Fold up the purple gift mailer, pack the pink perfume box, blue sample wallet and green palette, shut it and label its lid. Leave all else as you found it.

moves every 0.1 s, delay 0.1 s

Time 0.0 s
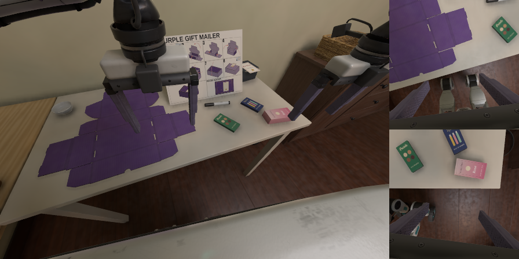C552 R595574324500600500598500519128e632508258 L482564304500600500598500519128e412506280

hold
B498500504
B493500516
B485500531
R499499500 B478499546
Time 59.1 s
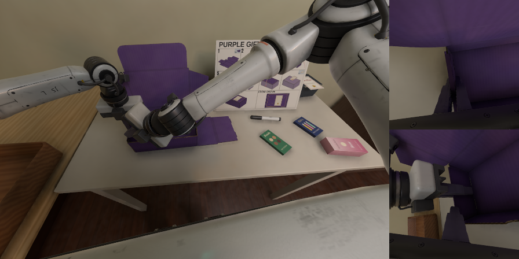C552 R443589317427561530557579478000e556513313 L441608330500600501599500512009e392535274

R510531499 L499511500
R507518500 L499508500
R503503501e485470489 L499505500
R502492501 L499503500
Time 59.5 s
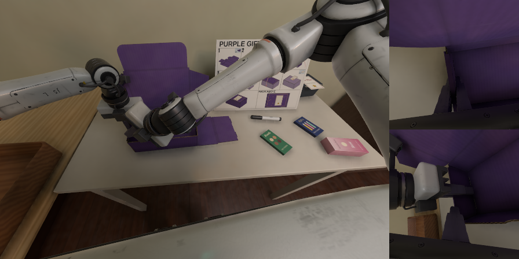C552 R444589317428563529558578476000e557512312 L442609330500600500599500512009e393535274

R501484501 L500502500
R500486503 L500502500
hold
hold
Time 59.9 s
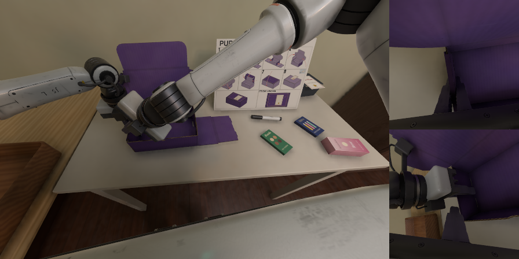C552 R444583317431567529562574474000e555501307 L442609330500600500599500512009e393535273

hold
R498500501
R496502502
R497509501
R500517500
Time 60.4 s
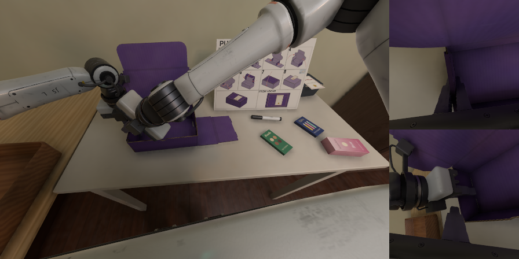C552 R443583317432567529562574474000e553500307 L442609330500600500599500512009e393535273

R502521500 L499504500
R503521500e500519507 L499505500
R506529498e499521507 L500508500
R509538497 L500510500
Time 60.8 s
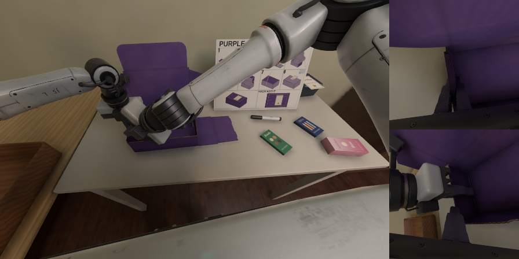C552 R443588317430565530560576475000e554507310 L441609330500600500599500512009e392535274

R509538497 L500511500
L499512500
R510537496
R510534496
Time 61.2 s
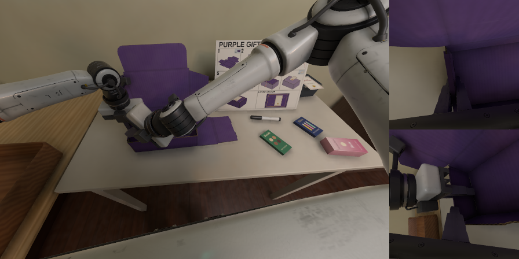C552 R443590318427560531556580477000e557514313 L441611330499600501599501512010e393536274

R507519498
R503502499 L499507500499500499507
R502491499e486463486 L499505500
R500484499e490465486
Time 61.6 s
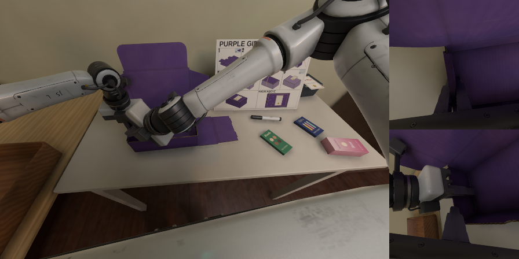C552 R444588317429564530559577475000e556509311 L442611330500600500599500512010e393536273

R499486501 L500504500500500500500
hold
R500500501
hold
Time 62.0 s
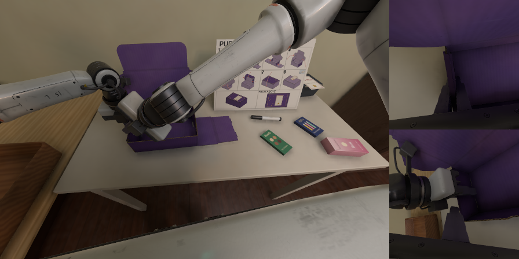C552 R444584317431567529562574474000e554500307 L442611330500600500599500512009e393536273

hold
hold
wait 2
R500500499
hold
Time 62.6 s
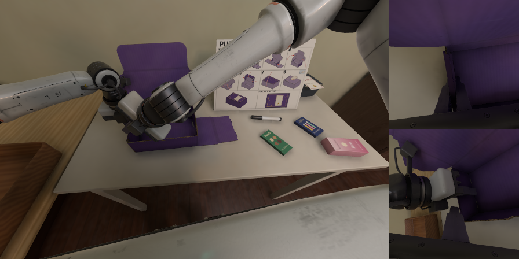C552 R444584317432567529562574474000e554500307 L442611329500600500599500512009e393536273

hold
hold
R498510502
R497519503
R499521502
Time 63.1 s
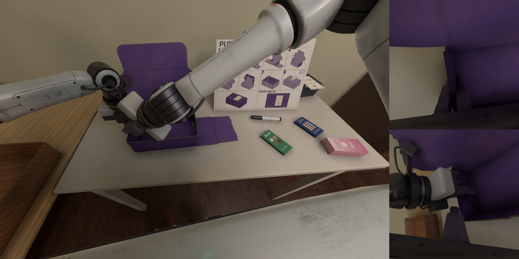C552 R444585317432567529562574474000e554502308 L442611330500600500599500512009e393536273

R502520500
R504525500
R506530499
R506531499
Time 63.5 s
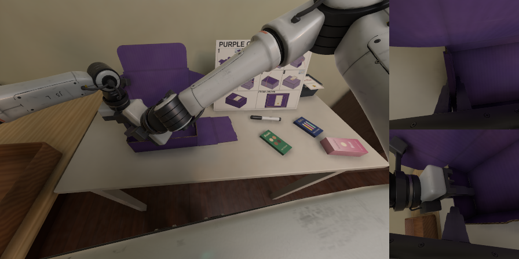C552 R443589318429564530559577476000e555509311 L441612330500600500599500512009e392537274

hold
hold
hold
L500502501500500500510
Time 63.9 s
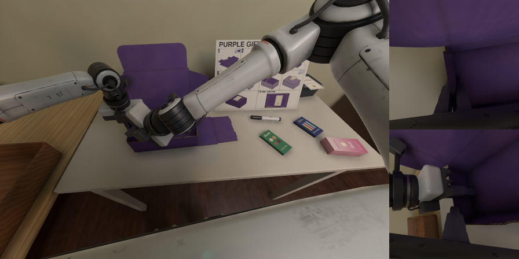C552 R443589318427562530557578476000e556513313 L441612330500600500599500512009e393537274

L500501501500500500507
L500500501
L500498501
L499492502
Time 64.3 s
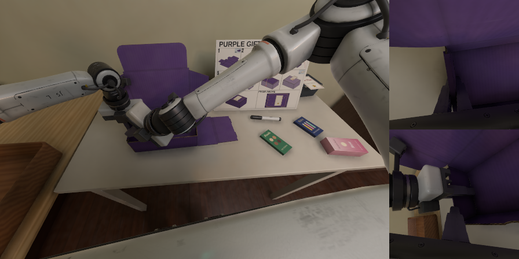C552 R443589318427562530557579476000e557513313 L442611330500600500599500512020e393536274

L499485502
R506529498 L499483502
L499485502
L499491502
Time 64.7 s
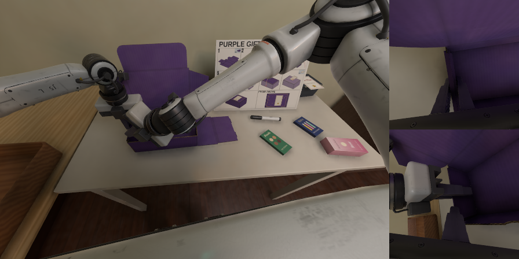C552 R443589318427562530557579476000e557513313 L442605330500600501599500512016e392534274

L499498501
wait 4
L499502502
hold
L499502502
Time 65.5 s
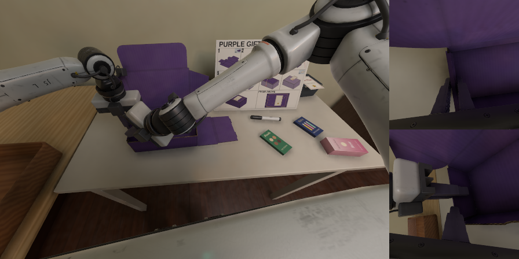C552 R443589318427562530557579476000e557513313 L441603330500600501599500512016e392533274

hold
L499502502
hold
L499494502
L499479501
L499468503
L500467506
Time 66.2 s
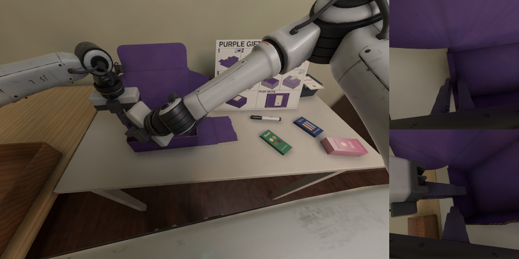C552 R443589318427562530557579476000e557513313 L441598330500600501599500512016e392531273

L502476509499500500484
L502489510
L502499509
L501504506
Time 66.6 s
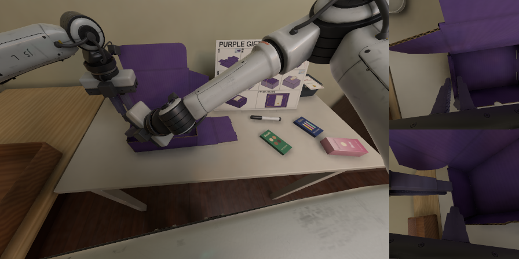C552 R443589318427562530557579476000e557513313 L442587332499600500599500512016e395526275

L499509503
L498512501
L499515501
L499517502
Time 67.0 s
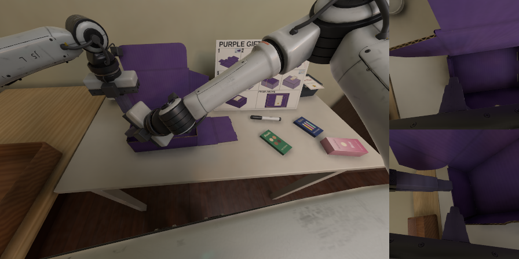C552 R443589318427562530557579476000e557513313 L443590334499600500599501512000e395527276

L499517502
hold
hold
R504518498e487488495
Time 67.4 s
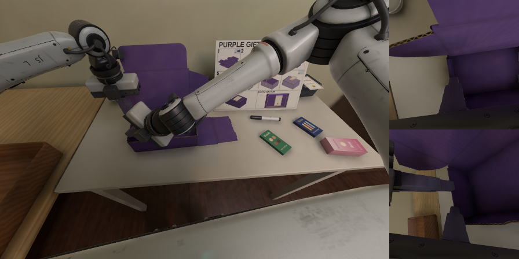C552 R443590318427562531557579476000e556513313 L442591334499600501599501512000e395528277

R505506499e488475491
R518492499496503492500
R532482501494507492500
R542485513489515490500
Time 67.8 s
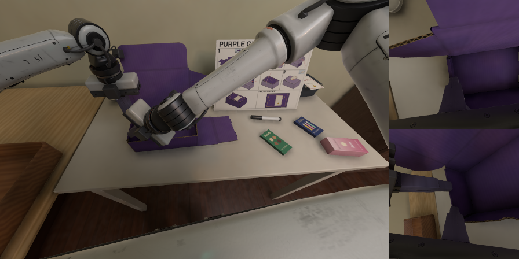C552 R447588317432567530561574473000e556505310 L443591334499600500599501512000e396528276

R548498522483523487540e509464480
R551505526480528484540e511482489
R555507525478530483540
R556507523477531483540
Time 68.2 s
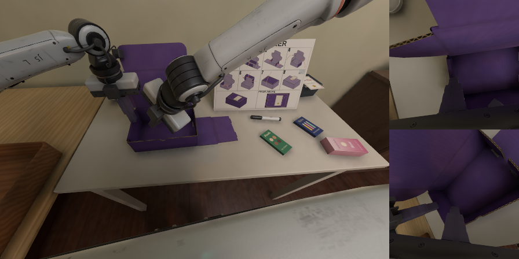C552 R467584325455584531558554439000e563491303 L443591334499600500599501512000e396528276

R556506522477531483540
R556506522478531483540
R554505521479530483540
R536511514485520488525
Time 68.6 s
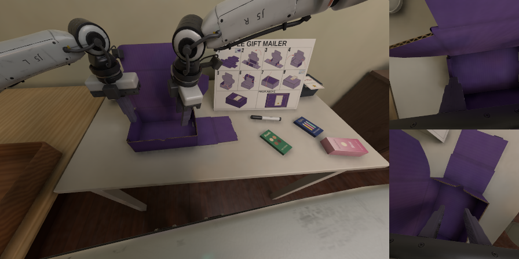C552 R492586334488599513530515406056e567494305 L443591334499600500599501512000e396528276

R513519506494508495500
R501521502499502498496e494505503
R499517502501500499481
R501515502 L499518501
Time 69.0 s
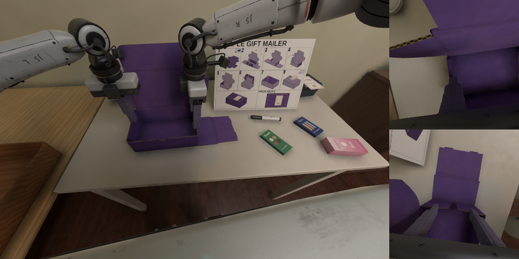C552 R501591337500600500512500401081e565498307 L443591334499600500599501512000e396528276

R501516501 L499521502
L499523501
L499525501
hold
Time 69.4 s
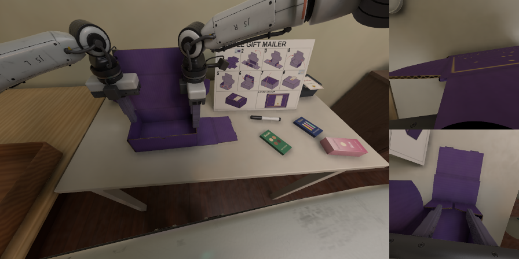C552 R501592337500600501512501401062e564499308 L443591334499600500599501512000e396528277

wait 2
L499514501
L499504501499500499526
R501512502 L498496499
R501512502500500500500 L497491497
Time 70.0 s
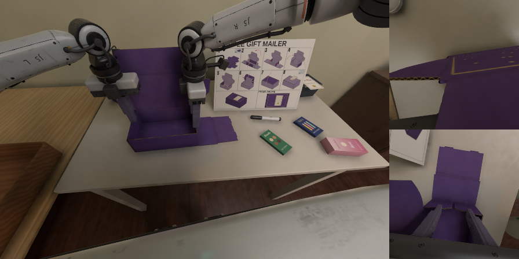C552 R501592337500600500512500401062e564499307 L443590334500600500599500512000e396528276

L498494493
L497501492
L498517495
L499532499
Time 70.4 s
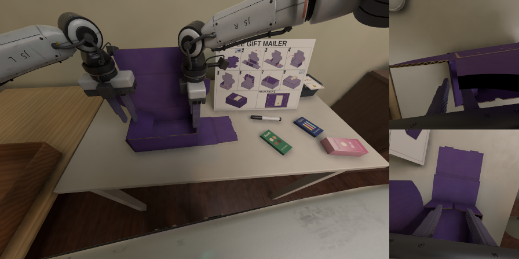C552 R501592337500600500512500401062e565499307 L442588331500600500599500512026e393527274

L500538501e499514500
L499537501e500513501
L499524501e499509500
L499509501e500503500
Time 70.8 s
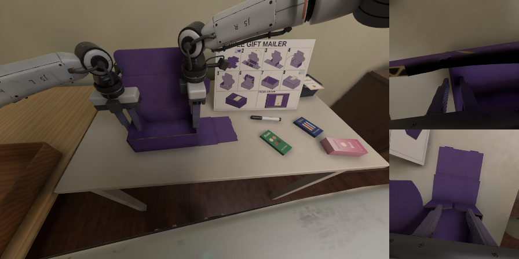C552 R501593337500600500512500401062e565499307 L442602330500600500599500512026e393533274

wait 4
L500501501
hold
hold
L500501501500500500474
hold
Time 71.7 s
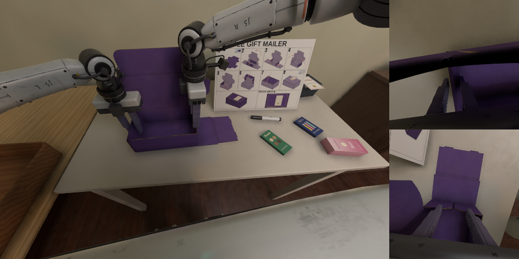C552 R501592337500600500512500401062e565499307 L442604330500600500599500512026e393533273

hold
hold
hold
hold
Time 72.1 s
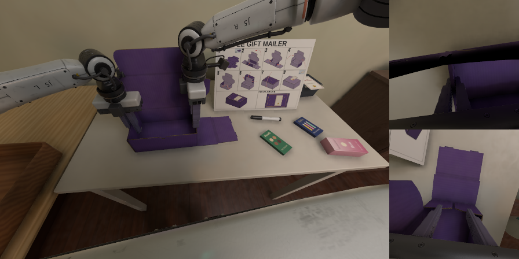C552 R501592337500600500512500401062e565499307 L442604330500600500599500512009e392533273

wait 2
L500504501
L500507501
L500511501
L499515501
L499517501
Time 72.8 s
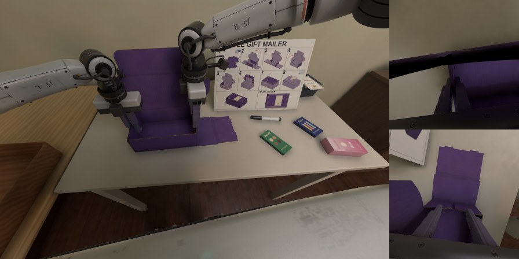C552 R501593337500600500512500401062e564499307 L442604330500600500599500512008e393533274

hold
hold
L499510501
L499504501500500500516
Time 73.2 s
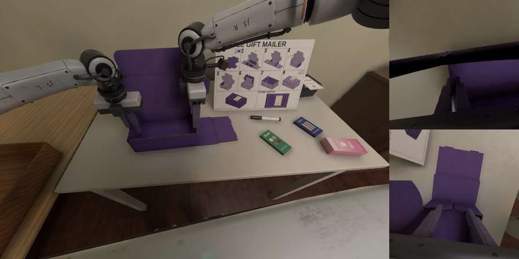C552 R501593337500600500512500401062e564499308 L442604331500600500599500512008e393534274

L500502501
L500501501
L500499501
L500494501
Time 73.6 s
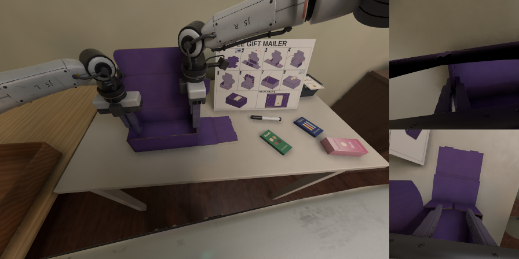C552 R501592337500600500512500401062e565499307 L442604330500600500599500512008e393533274

L500482501
L499471502
L500466503
L501469504499500500475
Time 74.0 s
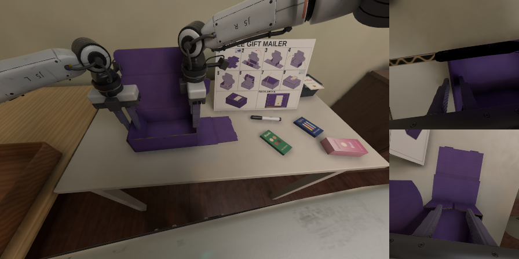C552 R501592337500600500512500401062e565499307 L442596330500600501599500512025e392530273

L504482505
L506495505
L504502504
L501506502
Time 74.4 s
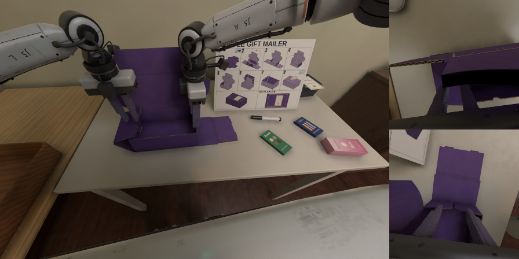C552 R501592337500600501512501401061e565499307 L443587331500600500599500512024e395526275

L500511501
L499515501
L499518501
L499521501
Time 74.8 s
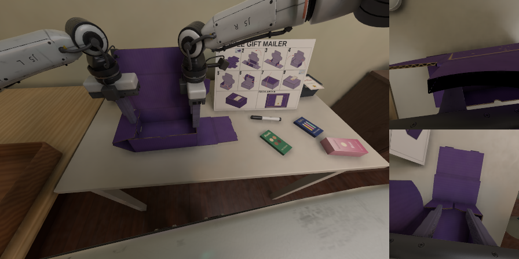C552 R501592337500600501512501401061e565499307 L444590332500600500599500512000e395527275

L499525501
L499529501
hold
L499530501
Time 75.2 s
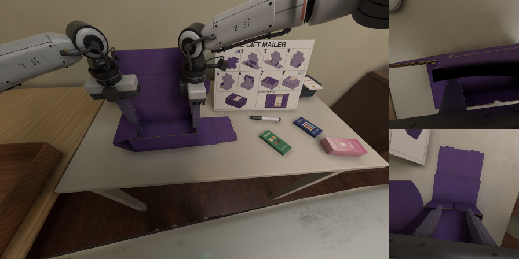C552 R501593338500600501512501401061e564499308 L444591333501600501599499512000e394528276

hold
hold
hold
hold
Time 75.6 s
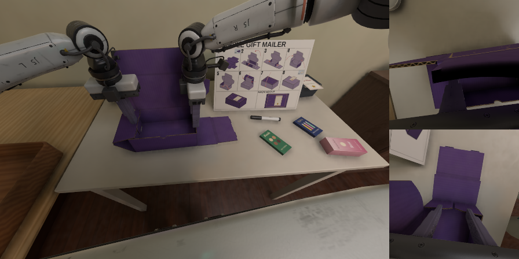C552 R501593338500600501512501401061e564499308 L444591333501600501599499512000e394528276

hold
hold
hold
hold
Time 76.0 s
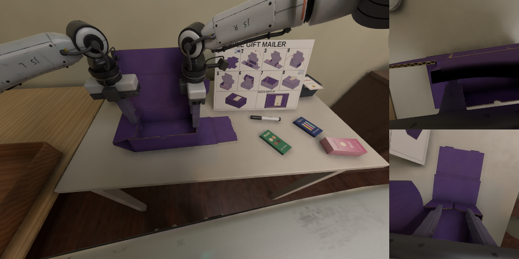C552 R501593338499600501512501401061e564499308 L444591333501600501599499512000e394528276

hold
hold
hold
hold
